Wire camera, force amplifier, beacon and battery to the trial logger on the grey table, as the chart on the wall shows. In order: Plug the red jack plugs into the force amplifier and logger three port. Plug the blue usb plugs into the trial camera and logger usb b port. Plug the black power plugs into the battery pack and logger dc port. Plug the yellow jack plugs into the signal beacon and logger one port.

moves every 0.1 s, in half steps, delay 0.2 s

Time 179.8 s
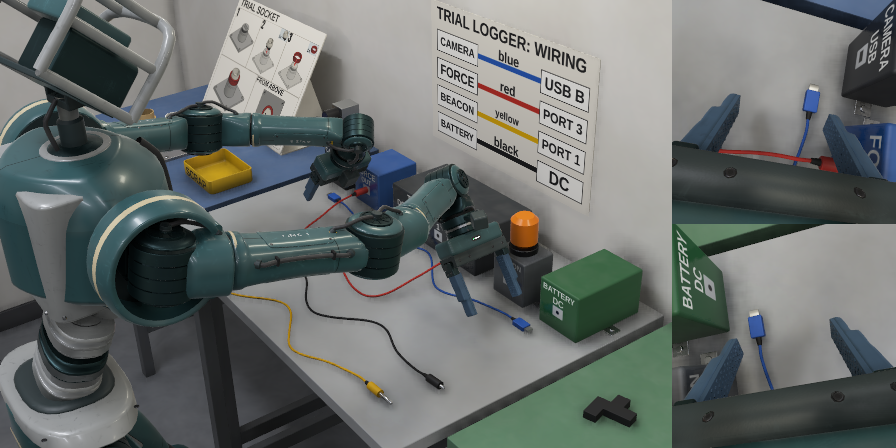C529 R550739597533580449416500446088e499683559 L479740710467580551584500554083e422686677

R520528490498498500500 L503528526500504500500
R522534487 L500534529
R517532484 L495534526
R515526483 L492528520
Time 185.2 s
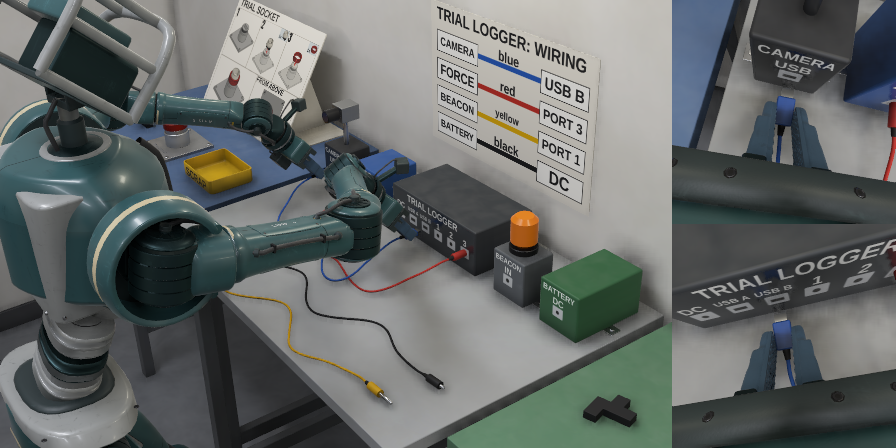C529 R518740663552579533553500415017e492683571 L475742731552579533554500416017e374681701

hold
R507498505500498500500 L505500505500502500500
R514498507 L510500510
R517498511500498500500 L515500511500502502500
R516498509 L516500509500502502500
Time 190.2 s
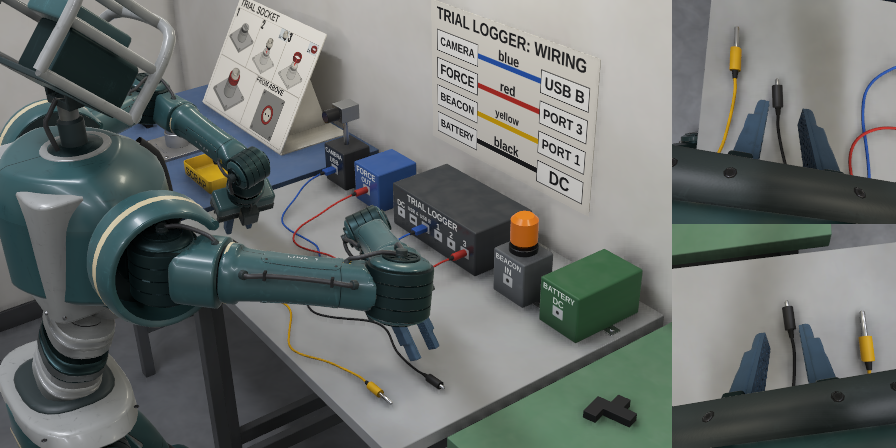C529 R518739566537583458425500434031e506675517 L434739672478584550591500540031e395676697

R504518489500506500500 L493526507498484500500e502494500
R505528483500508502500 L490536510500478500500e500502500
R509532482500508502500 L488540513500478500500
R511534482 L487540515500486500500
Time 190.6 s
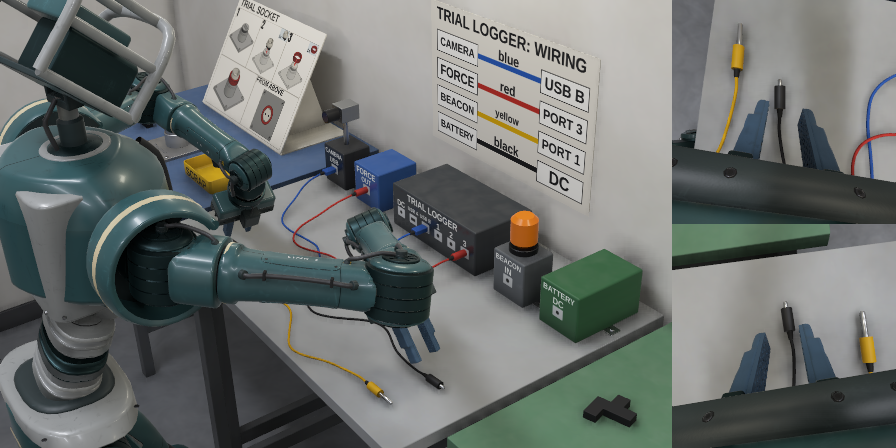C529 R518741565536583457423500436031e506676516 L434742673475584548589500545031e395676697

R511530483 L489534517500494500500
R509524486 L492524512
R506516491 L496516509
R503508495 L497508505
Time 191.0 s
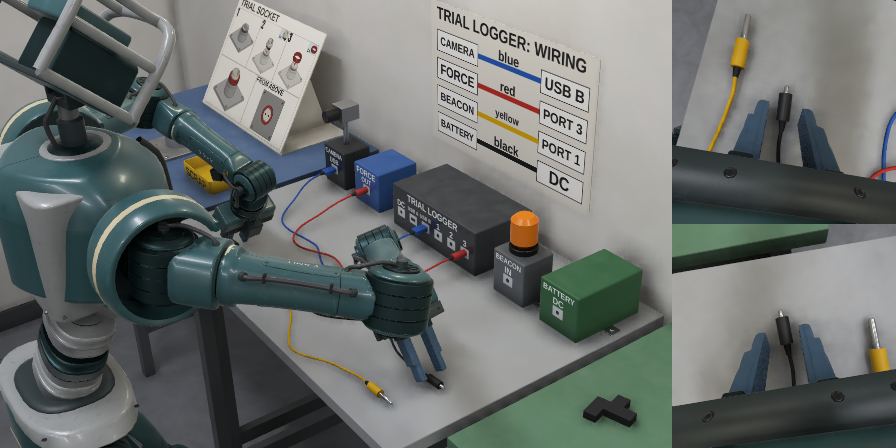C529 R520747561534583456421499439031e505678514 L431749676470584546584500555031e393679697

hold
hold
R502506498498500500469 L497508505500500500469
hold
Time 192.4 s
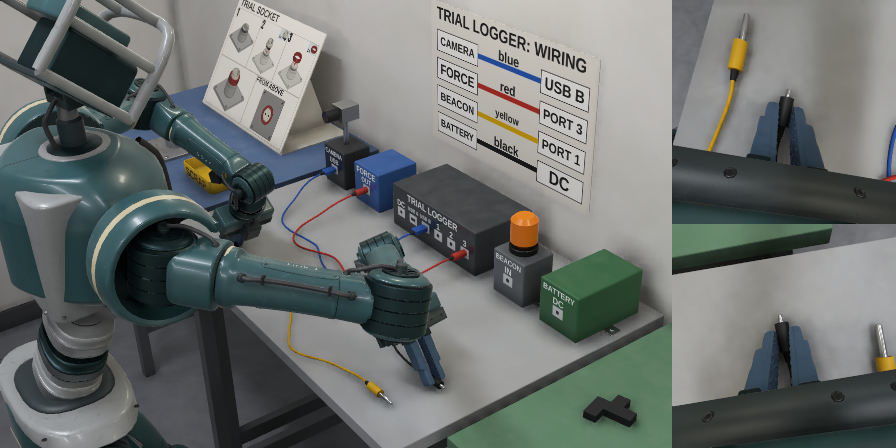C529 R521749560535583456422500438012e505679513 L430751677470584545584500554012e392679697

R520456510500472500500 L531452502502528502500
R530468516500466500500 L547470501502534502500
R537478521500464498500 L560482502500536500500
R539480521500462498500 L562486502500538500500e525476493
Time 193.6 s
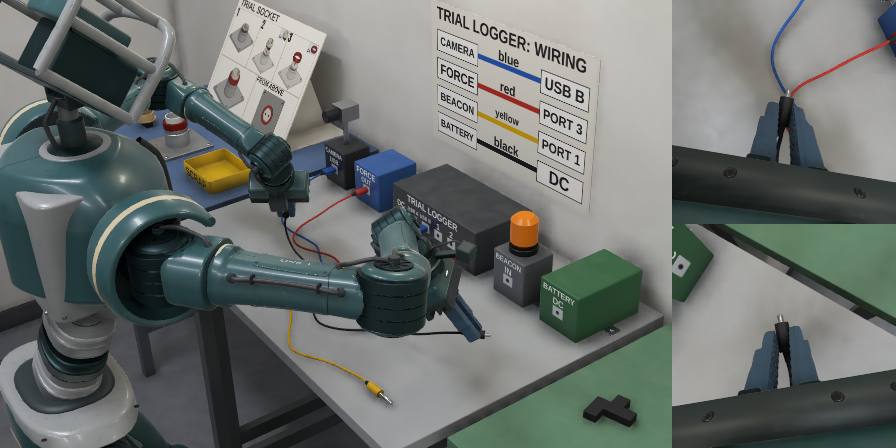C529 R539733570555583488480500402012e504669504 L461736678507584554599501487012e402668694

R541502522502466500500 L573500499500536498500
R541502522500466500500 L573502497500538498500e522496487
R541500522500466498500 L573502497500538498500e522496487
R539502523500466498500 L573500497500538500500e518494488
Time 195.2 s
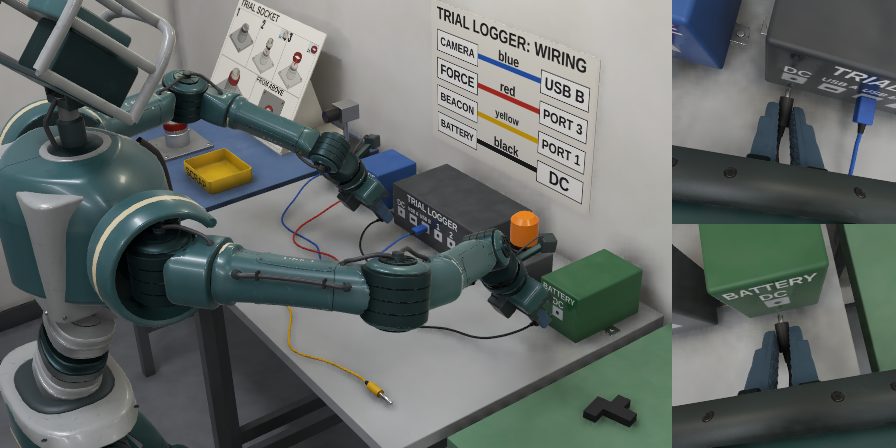C529 R567741587547582531555500416012e505671508 L508743680546583531555500416012e415672686

R505502503500500502500 L504500501500504500500
R511502506 L509500504500506500500
R514502509 L513500505
R514500509 L514500507
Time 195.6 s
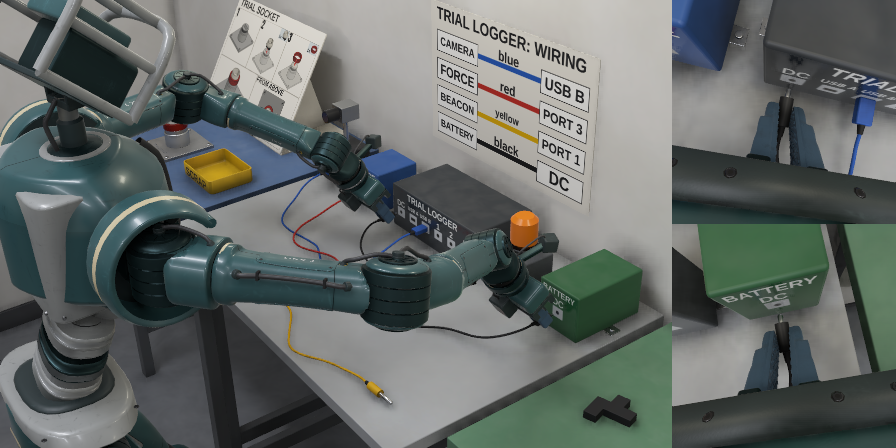C529 R568741587547583531555500416012e505671509 L509743680546583530553501415012e416672686

R514500509 L516498509
R517498511 L517498511
R523496514 L523496512
R526496515 L528494515500502498500
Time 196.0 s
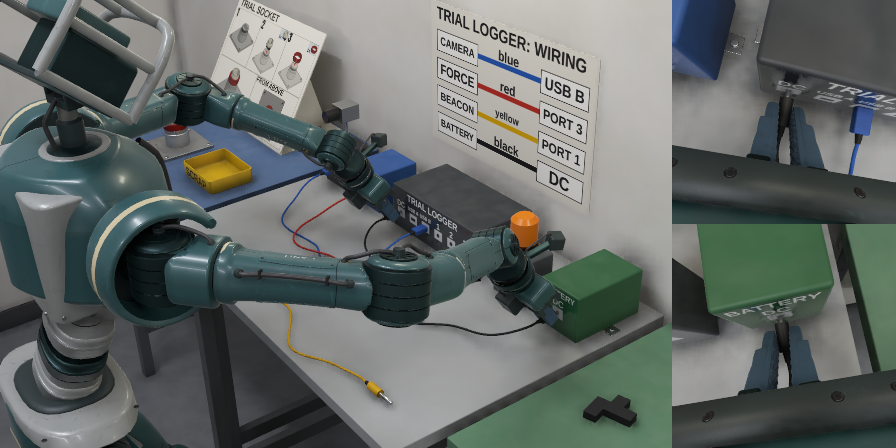C529 R571741589546583531555501416012e506672512 L511743681546584529553501415012e417673684

R526496515 L526494515
hold
R514496507 L514496507
R509498504 L509496502
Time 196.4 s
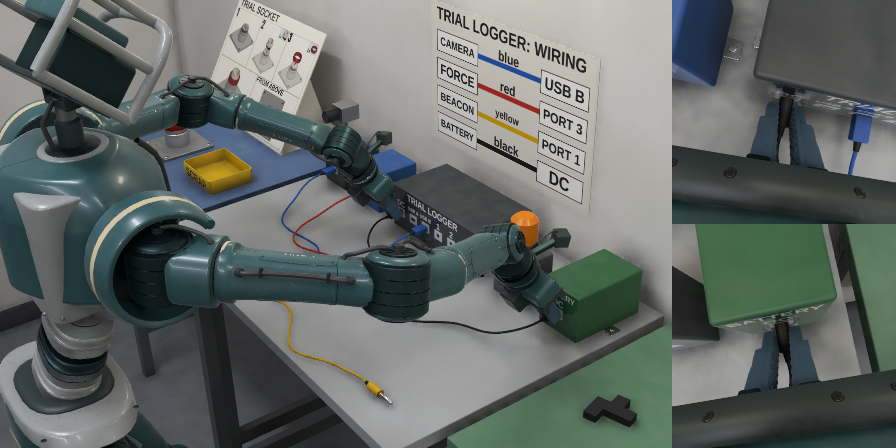C529 R572741590545584530555500416012e506672515 L513743682544585528552501415013e419674683

R502500500 L502498500
R495500497 L497500496
R495500497 L495500495
hold
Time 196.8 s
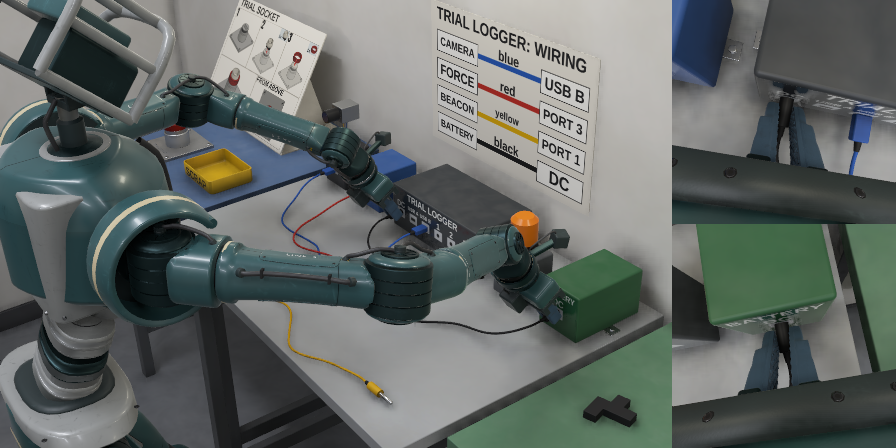C529 R572741590546583531555501416012e506672514 L513743682546584529552500415012e418673684

hold
R498500498500500500514 L497500496500500500514
L497498496
R493490495500504500500 L493486497500494502500e500486500
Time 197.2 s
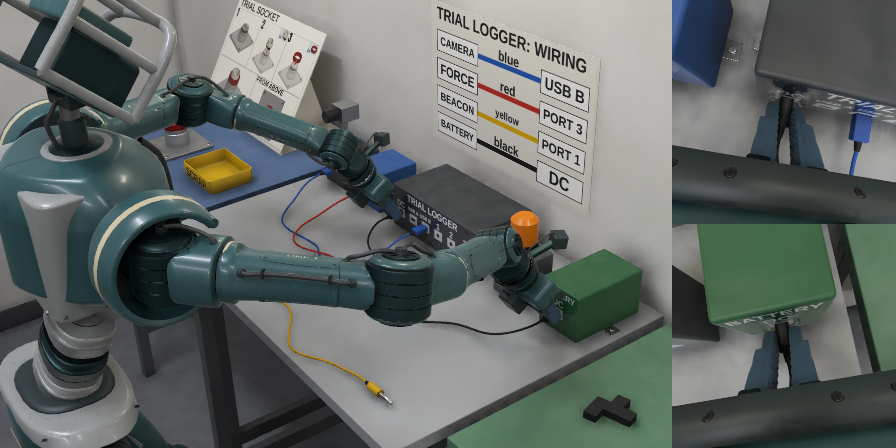C529 R572741590547583531555501416012e506672513 L513743682547583529552500415012e417673684

R491478494500510500513 L487472498500488502507e498476502
R477464486500520502500 L470458492500480500500e490468510
R461458479500530502500 L449450490500470500500
R441468473498534500500 L429462492500464500500
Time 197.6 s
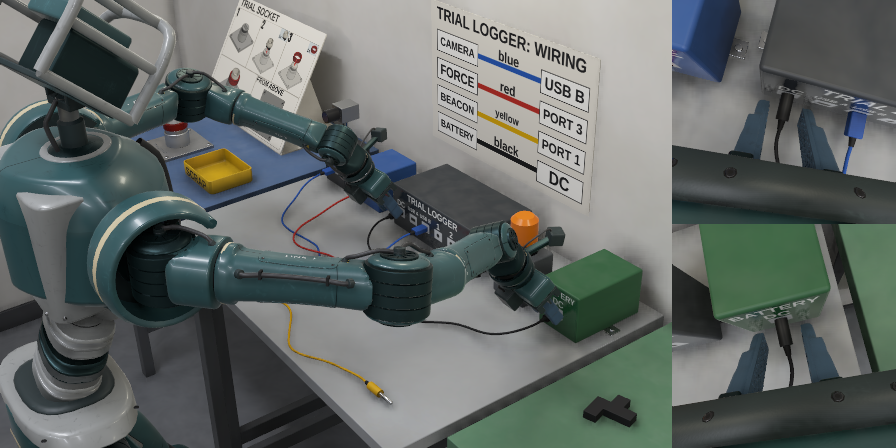C529 R570738589548583529550501414034e506671512 L511739681545584532557501418030e417671684

R429484474498536500500 L413480493500462500500
R421496473500538500500e494488483 L402496498500460500500
R417500474500538502500 L400498498500460500500
R415502472498538502500 L397502496500462502500
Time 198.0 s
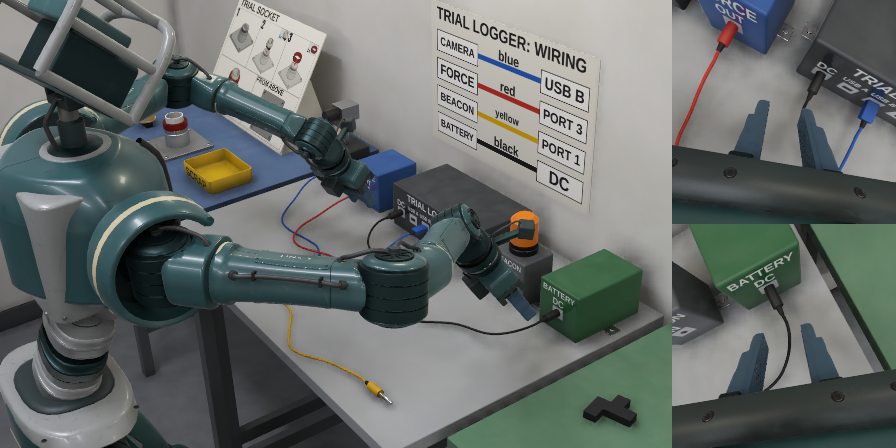C529 R558732583554583516527501404034e504668506 L495732679536583542576500435030e412665688

R415504472498538502500 L395502497500462502500
R415502472498538502500 L395502497498460502500
R415502472500538502500 L395502495498460502500e463498518
R415502472500538502500e504500518 L395504495500460502500e466496515
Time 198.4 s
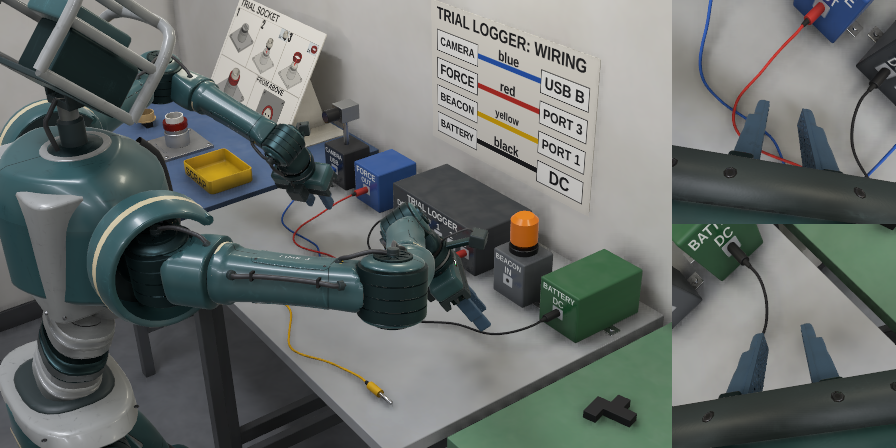C529 R540732577556583501500501400034e504667504 L473732678523583550591500458030e403665693

R415504472498538502500 L395504495500460502500
R413502475498536502500 L395502495500460500500
R411504475498536502500 L396502492500462500500
R411502473498538502500 L396502492500462502500
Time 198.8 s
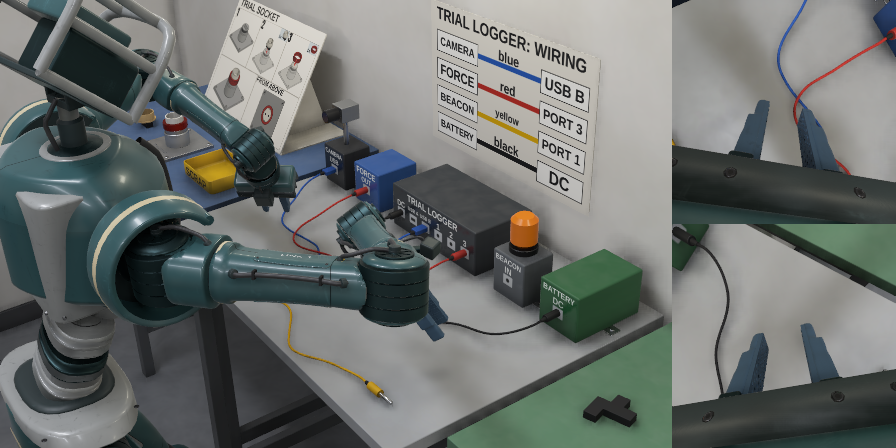C529 R522732571554583486473501404034e504667506 L452732677508584554599500485030e396665697

R411502473498538502500 L396504492500460502500
R413504475498538502500e509506533 L399506494500460502500
R420508478498536502500e508492541 L405508493500462500500
R439520482498534502500e506490542 L427520494498464500500
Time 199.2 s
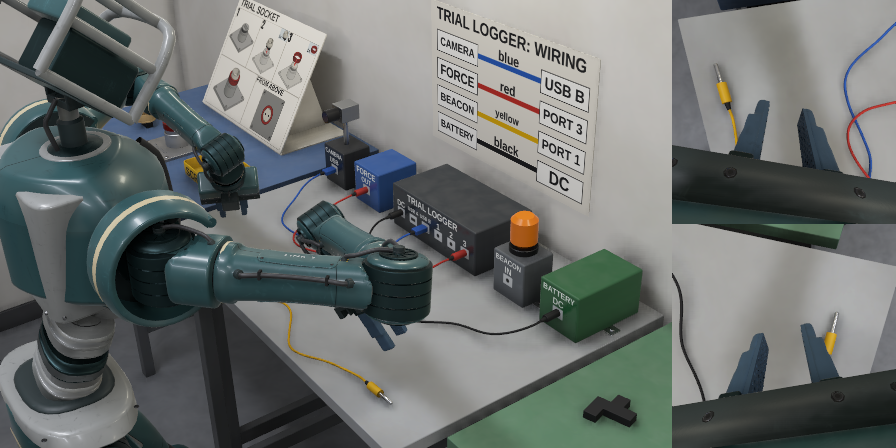C529 R504732565548584473449501414034e506671511 L430732676493584554599499513030e386667700

R459530488498532502500e506496531 L452530495498468502500
R480530494498524502500e504504520 L477530497500478502500
R493522497500514502500e500508510 L492522500500486500500
R498512498 L500512500500492500500
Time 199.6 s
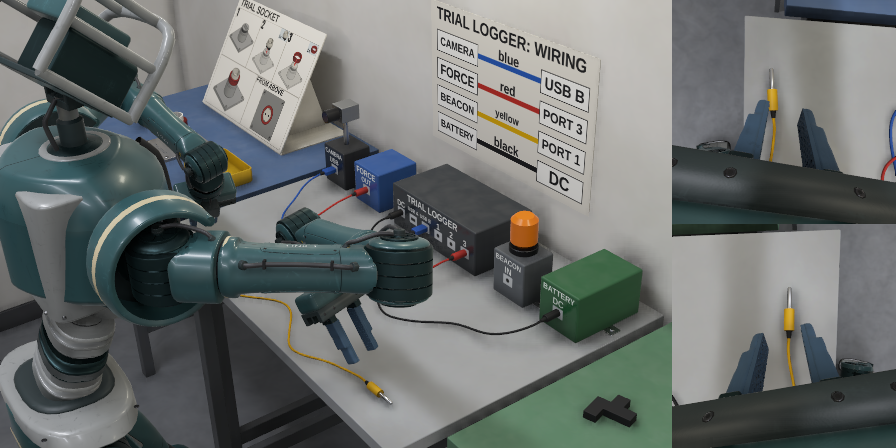C529 R493737562539584462430500429034e507670519 L417737674480584551593500537030e379671701

R498504500500502500500
hold
R500500500
R502502500 L500502500
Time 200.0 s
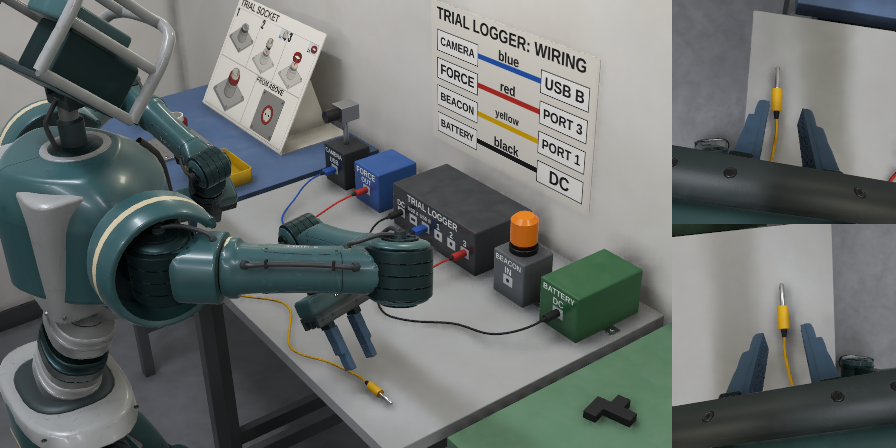C529 R492739562537584460427500432034e507671521 L416739674478584550591500541030e380672701

R505510495 L496512501500496500500
R510518490 L492526502500490500500
R514528487 L491536506500486500500
R515534485 L490540510500488500500e496508501
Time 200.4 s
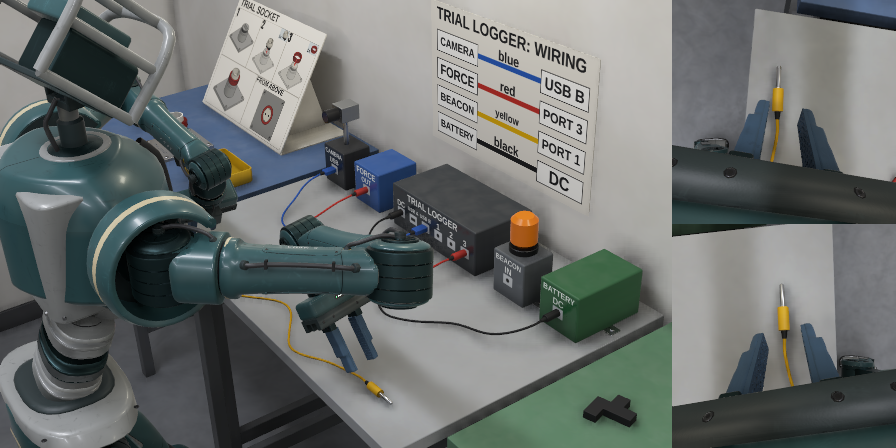C529 R493740561537584460427500432034e507671520 L416741674477584549590500543030e380673701

R515534485 L488538513498492500500e492508500
R514528487 L491530514
R508522490 L494522511
R507514493 L496514509
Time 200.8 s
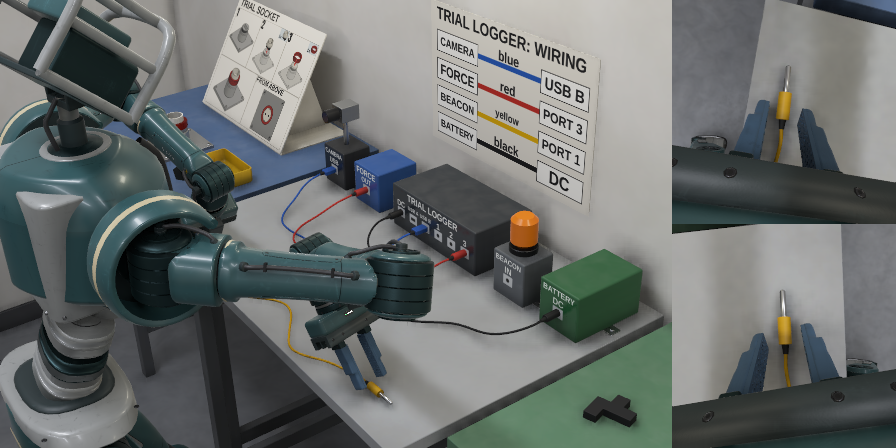C529 R496747558537584460427500432034e506674517 L414748676473584547587501550030e379675701

hold
hold
L498504502502500500503
R502504498500500500466 L498504502502500500470
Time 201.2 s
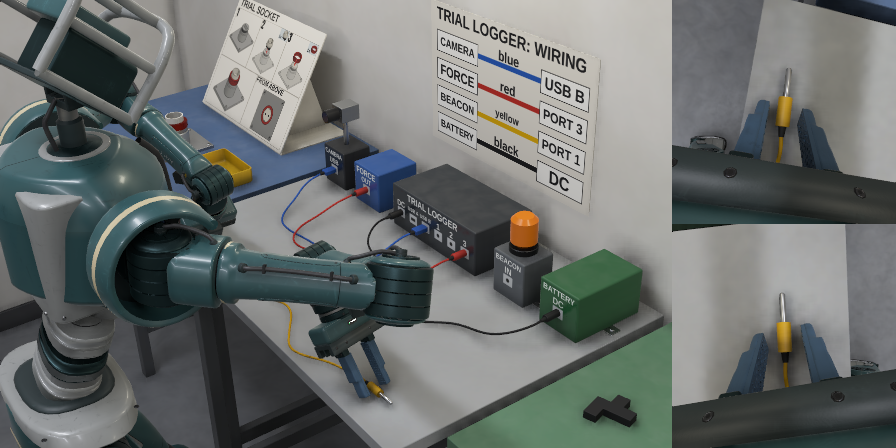C529 R497749557537584460427500432034e506675516 L413750678473584547587501549030e377676701

hold
hold
hold
hold
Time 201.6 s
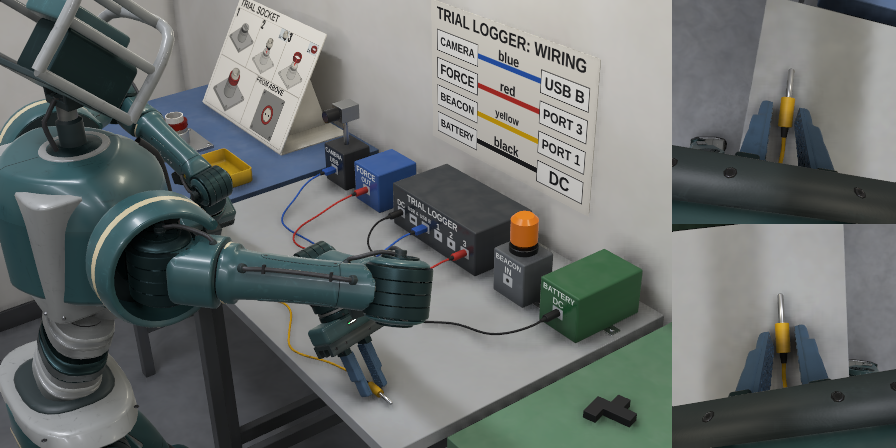C529 R497749557537584460427500432018e506675515 L412750677473584547587500550019e378677701

hold
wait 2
R505492503500496500500 L503490504500504500500
R505478503500490500500 L505474503500510500500
R507460507500484500500 L512454500500518500500
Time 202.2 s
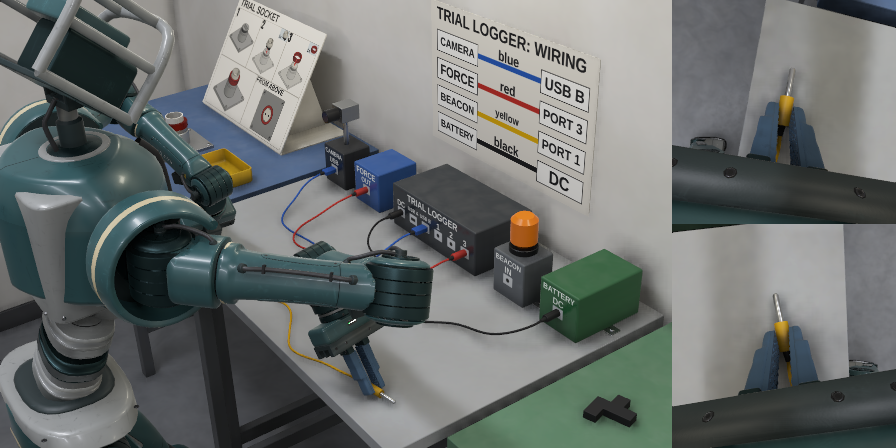C529 R497749557537584460427500432012e506675515 L413750678473584547587500549013e378677701

R511452512500478500500 L525444493500524500500
R524458528500470500500 L554454485500532500500
R537470539500466500500e501470506 L579472478500536500500e564480491
R544478546500464498500e502472510 L593484475502538502500
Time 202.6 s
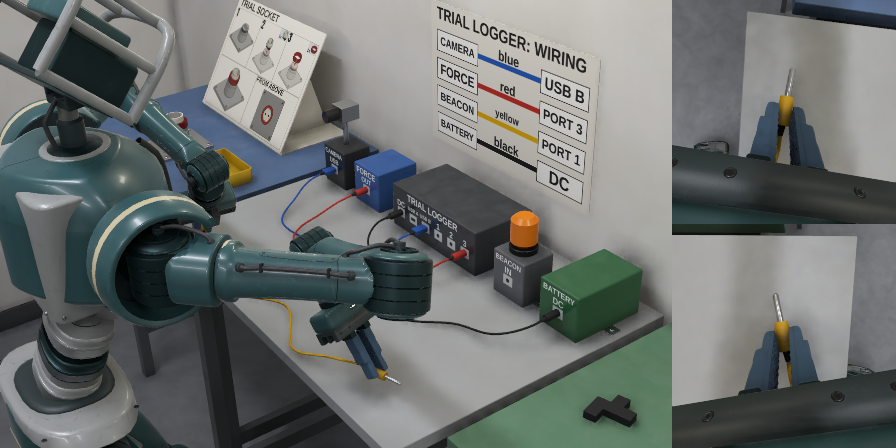C529 R499741559542584466437500422012e506671513 L417741677480584550593500536013e377673701

R544480548500462498500 L597486474502538500500
R544482548500462500500 L600486471500540500500
R544482548500462500500 L600488471500540500500
R545488550502464500500 L602492469500540500500
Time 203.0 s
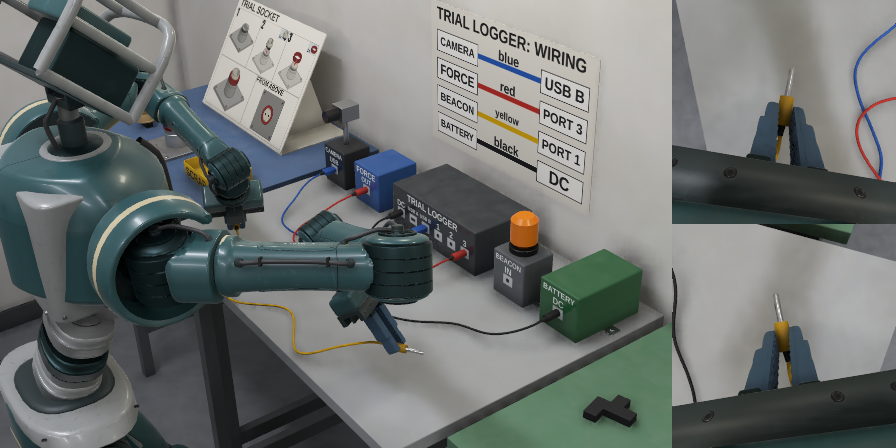C529 R508736568550584477460499408012e506665515 L436737672494584555600500509013e392670698

R545494552502464500500 L606496468500540498500
R548496554502464498500e500486510 L610498467500540498500e561490469
R548498554500464498500e500490512 L610500467500538500500e560490465
R548500554500464500500e500496512 L609500466500538500500e556494464
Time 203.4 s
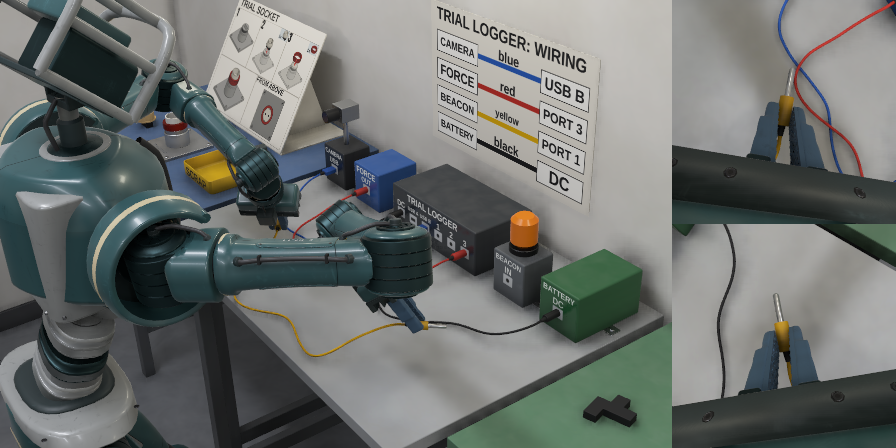C529 R518734579554584492485500401012e506663515 L458736665510583554598501480013e405668692

R548504554500466500500 L611502465500540498500e546500466
R548502554502466500500 L611500465498540498500e545498462
R546502554502464500500 L609502466498540498500
R545500552502464500500 L609500466500540498500
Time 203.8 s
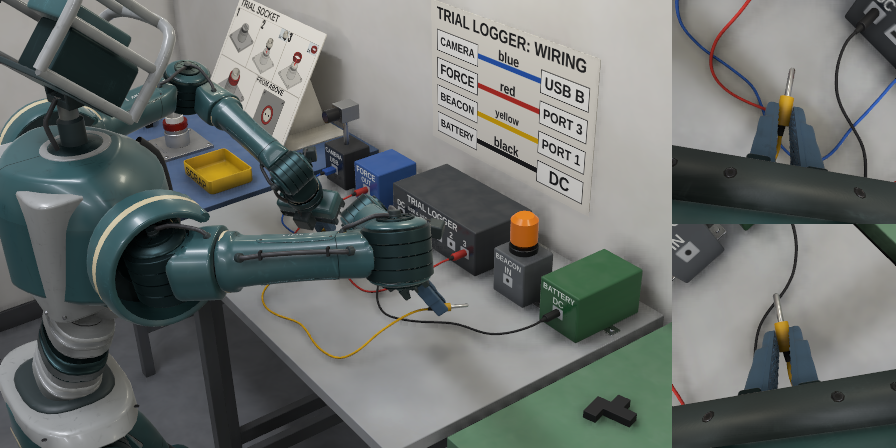C529 R528734591555583505510499401012e506661518 L482736658525583549588501453013e417667684

R543502552500466500500 L607502466500540498500
R543508550500466500500 L602508469500540498500
R540516547502466498500e502504520 L591516477500538498500
R536526536502472498500 L570526492500532498500
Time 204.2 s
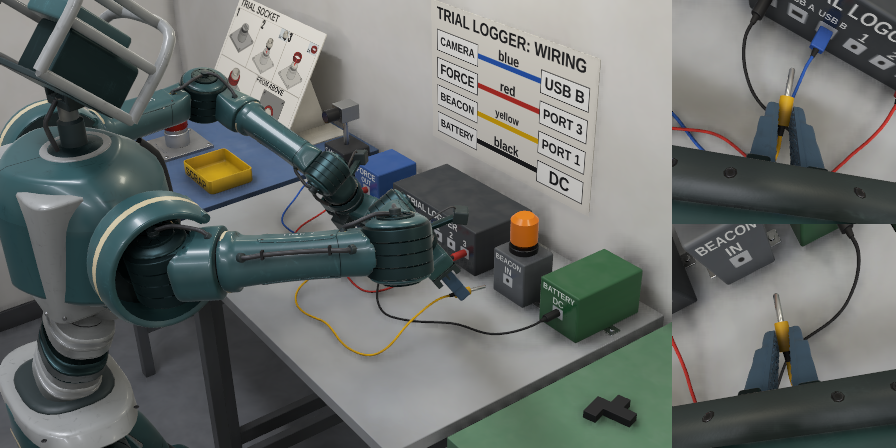C529 R537735602552584519535499406012e507662520 L505737651538583540572501430013e427668676

R530532527502478500500 L548532505500524498500
R522526516500486500500 L529528512500514500500
R517514511 L517516511500506500500
L507506507
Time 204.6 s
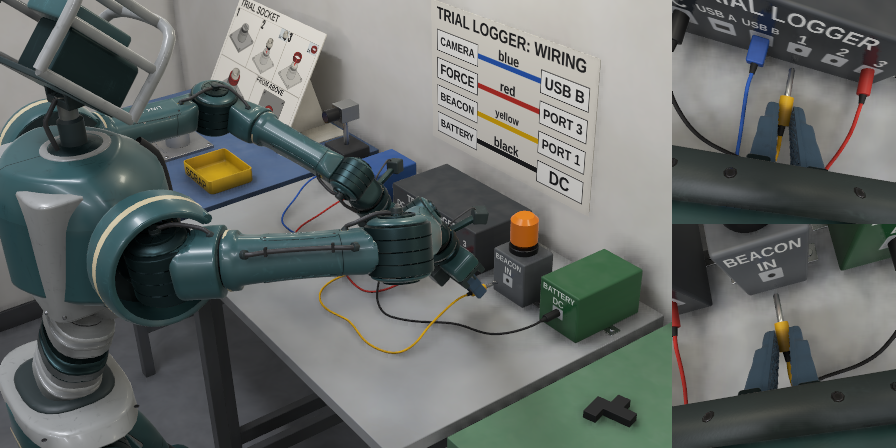C529 R544740609547583529552500415012e507665525 L518742650546583531555501417013e431672670

hold
hold
hold
hold
hold
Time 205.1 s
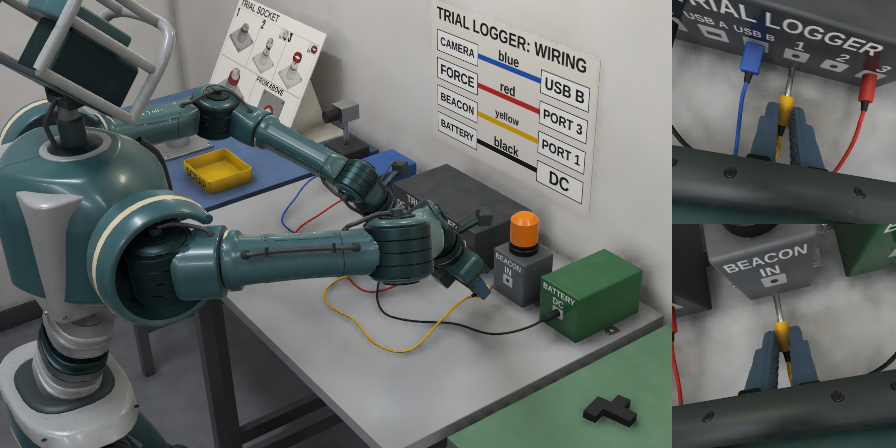C529 R546741610547583529554499416012e507666526 L520743651546583530554501416013e432674669

L498500500
hold
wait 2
R507500503500498502500 L505498503500502500500
R511500506 L509496506500504500500
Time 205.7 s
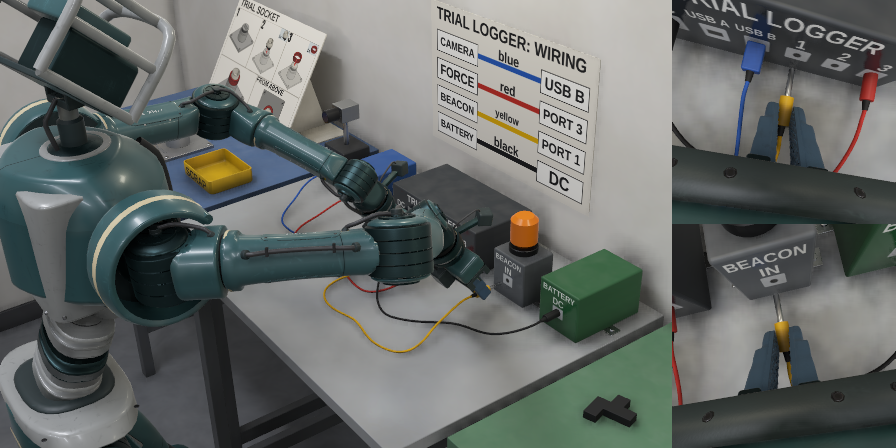C529 R546741610547583529554499416012e507666526 L519743651546583531554501416013e431674669

R514500507 L514498507500504500500
R514500507498500500500 L514498509500504500500
R514500509 L514500509
R514500509 L514500507
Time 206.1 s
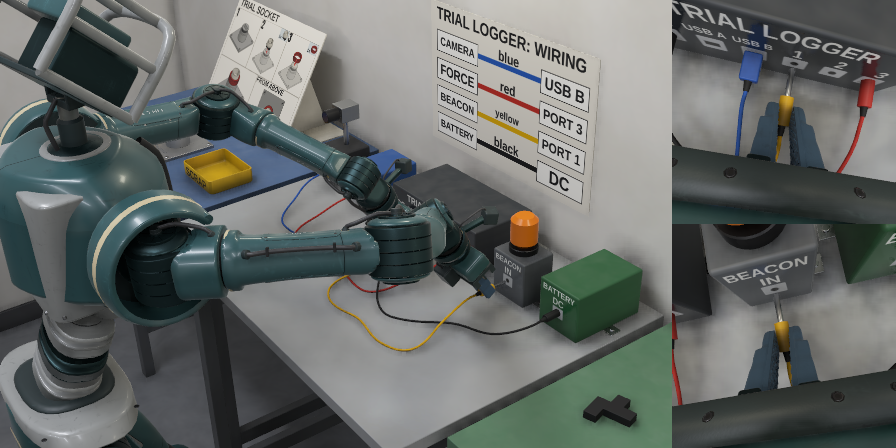C529 R548741611546583530554500416012e507666527 L521743652547583530552501415013e432674669

R514500507 L514500507
R511500506 L511500506
L507500503
hold
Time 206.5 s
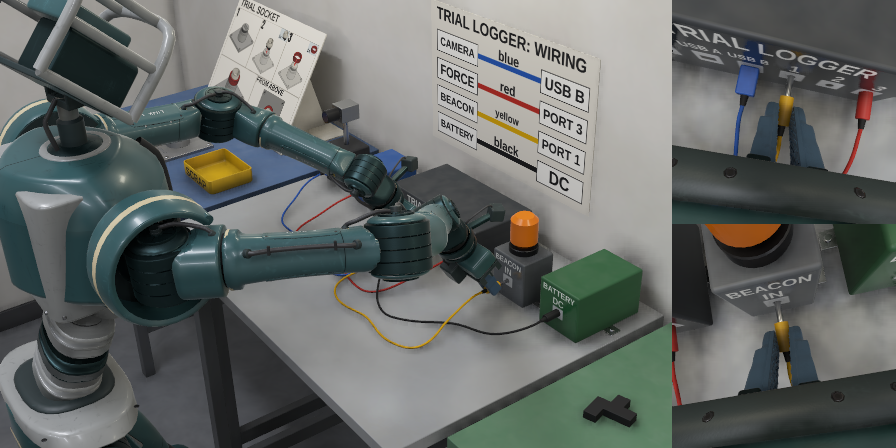C529 R551741613546584529554500416012e507667530 L524743654547583529552501414013e433674667

hold
L502500502
R505500503
R509500506 L509500506
R514500509 L514500509
R521500514 L521500512
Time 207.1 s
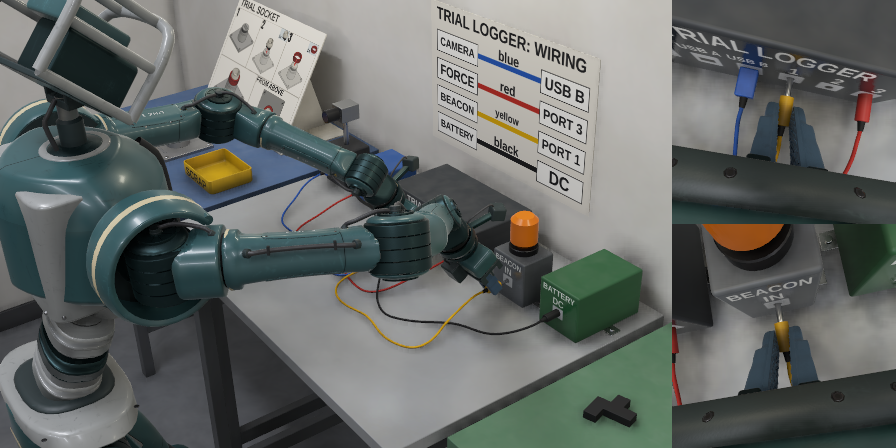C529 R551741613546584529554500416012e507667530 L524743654547583529552501414013e433675667

R523500514 L523498514
R528498517 L528496517
R533496520 L533496520
R526496517 L528496519
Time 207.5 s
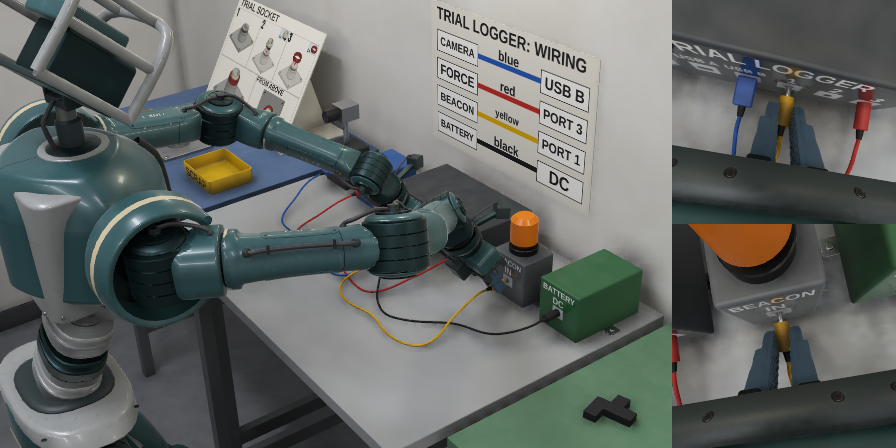C529 R553741615545585528554499416012e507668533 L526743655546584529552501415013e434676665

L518496511
R516498509 L514496509501500496500
R509498506 L509498506
R504500501 L502500502
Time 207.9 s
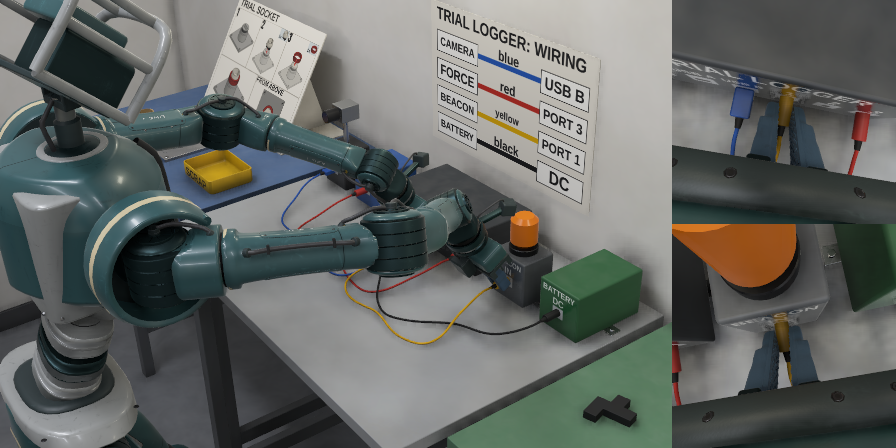C529 R555741616545585528554499416012e507668535 L529743657545584529552502415013e435676663

R498502498 L498500498
R498502498 L495500497
hold
R498500498
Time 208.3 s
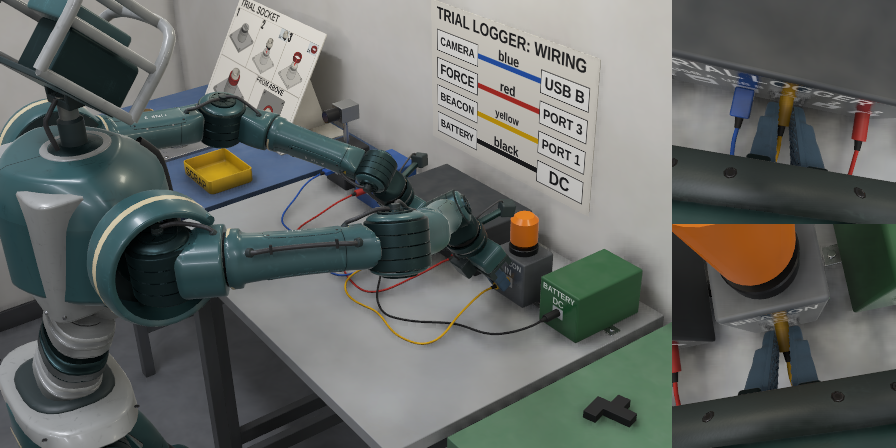C529 R555741616546584529554500416012e507668533 L529743656547583529552501415013e434676664

hold
R498500498500500500514 L495500497500500502514
L496500499
L498500498
hold
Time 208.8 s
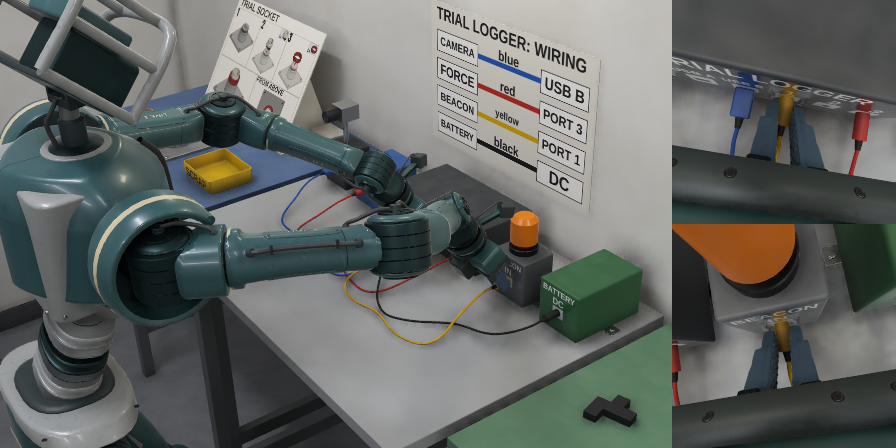C529 R555741616546584529554500416017e507668533 L528743656547583529552501414014e434676664

L500500500
R498494498 L496494499
R493482497 L491484498
R482464489e500472480 L482466489
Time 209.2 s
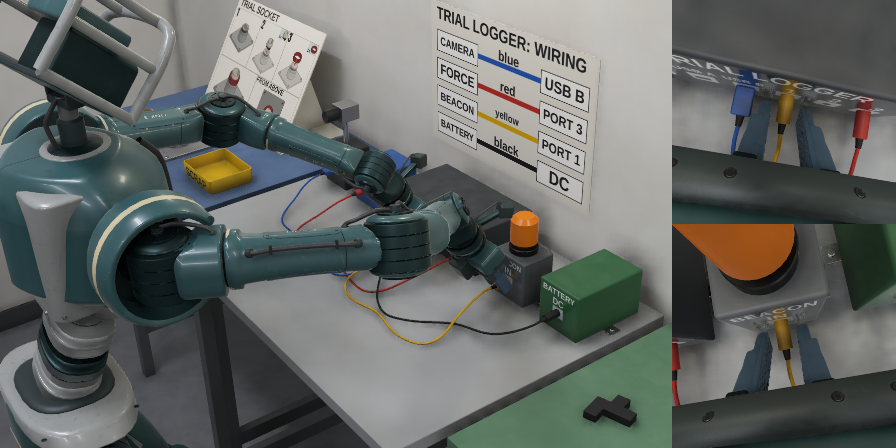C529 R555741616546584529554500416026e507668533 L528743656547583529552501414027e434676664

R468448482e499462465 L467448480
R455438470e497456454 L453436471
R446436466 L446436464e476450531
R444440464 L443440463e475448528
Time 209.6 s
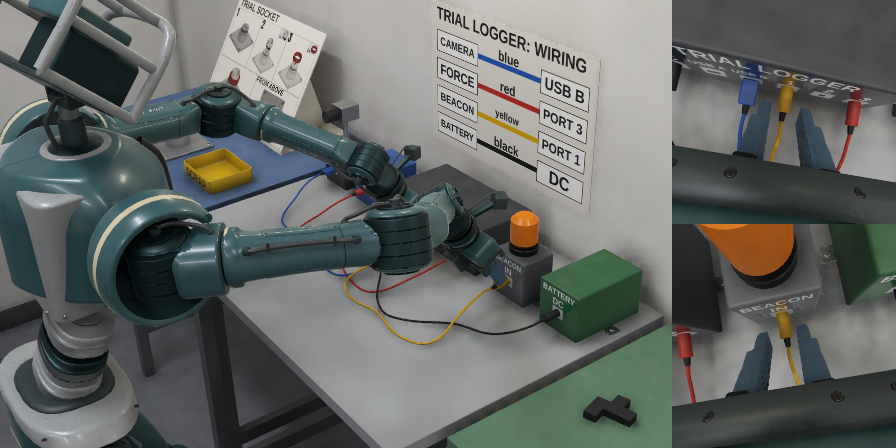C529 R551734613546584529554499416026e507663529 L524736654547583529552501414027e432671668

R447446468 L446448466
R458462476 L460462475
R474476485 L474476483
R488490492 L488490492
